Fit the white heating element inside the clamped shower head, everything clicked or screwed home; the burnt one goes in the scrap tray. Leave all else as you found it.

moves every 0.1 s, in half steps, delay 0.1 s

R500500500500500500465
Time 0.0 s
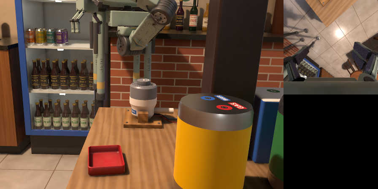C516 R440524574501600491438494421120e522497569

R518506489500512500500
R543514468502528498500e535544493
R570522450505544497500e564542516
R584526440505554497500e586524548
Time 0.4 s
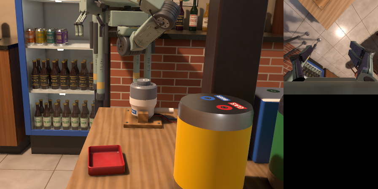C516 R448526568501600493425496434096e530503569

R593526437503558496500e591512567
R593528435503560496500e581510567
R595528434503562496500e569512563
R593528435503562496500e556510559
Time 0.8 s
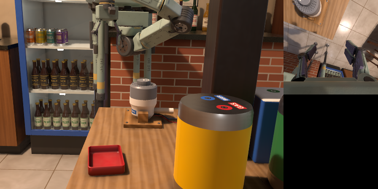C516 R468532555500600496404499472085e547506583

R593528433503562496500e548508556
R593528435502562498500e537508548
R593528433502562498500e531516535
R595530434502562498500e524514528
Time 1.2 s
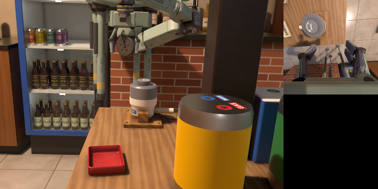C516 R490539539500600499402500522085e556509592

R582534440502554498500e520520517
R566542454500544498500e516532504
R541548470500530500500e512536498
R521550483500516500500
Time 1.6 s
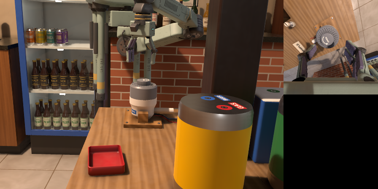C516 R502547531499600500411499547085e559515594

R507538493
R500518498
hold
hold
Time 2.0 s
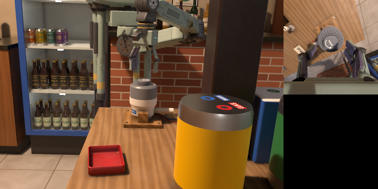C516 R503552530500600500413500549085e560519594

hold
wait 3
R500526502500508500489
R497550504500516500500
R498554502500514500500e508530501
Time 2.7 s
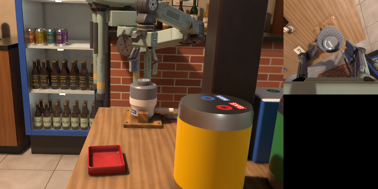C516 R503558530500600500416500555075e561522594

R500538500500508500500e506516503
R500518500
hold
hold
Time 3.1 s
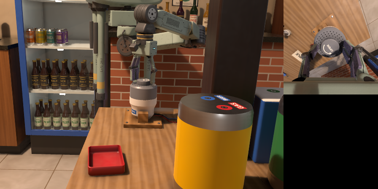C516 R503562530500600500417500556074e562524595

R500500502500500500470
hold
R500500500
hold
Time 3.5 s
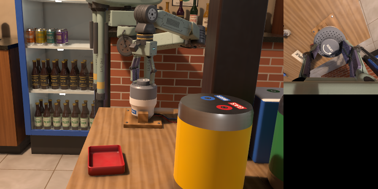C516 R503562531500600500417500556062e562525595

hold
hold
hold
hold
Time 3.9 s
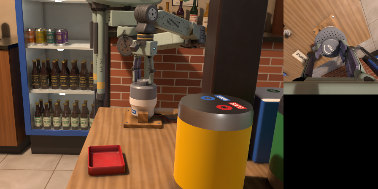C516 R503562530500600500417500556053e562524595

hold
hold
R496498501500468500500
R496496501500432500500e499478508
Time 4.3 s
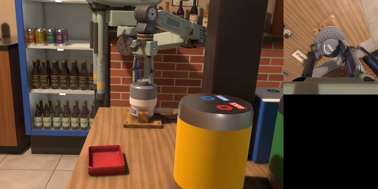C516 R503562530500600500414500550053e562524595

R495496503500404500500
R495496503500392500500e496464512
R495496503500388500500e494456513
R495496503500386500500
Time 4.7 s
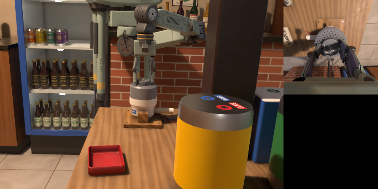C516 R504562530500600500405500469053e562517597

R496496501500386500500e492460513
R496496501500390502500e490456515
R494496501500388502500
R494496501500388502500e497488504
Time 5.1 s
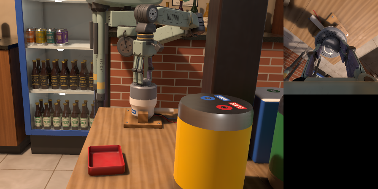C516 R504562530500600500456500410053e560509600

R494496501500386502500e500498500
R494496501500386502500e502506498
R494496501500390502500
R494496501500390502500e500502498
